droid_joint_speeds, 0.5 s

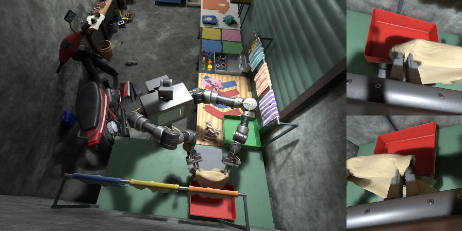R joints 123 -18 -124 111 -70 -27 59, 555 25 1041, 80 1 -61, -19 -94 -27, 8. L joints 110 46 -123 104 -20 -4 -66, 657 204 1041, 57 -53 -63, -61 -79 11, 7. Torso joints 734. Base. Camera 673 -253 2278, -43 22 -88, 42 91 2

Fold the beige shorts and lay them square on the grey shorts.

[-0.02, -0.05, 0.00, 0.02, -0.03, 0.00, 0.08, 0.96, -0.02, 0.05, -0.01, 0.05, 0.02, -0.03, -0.03, 0.93, 0.000, 0.000, 0.000, 0.000]
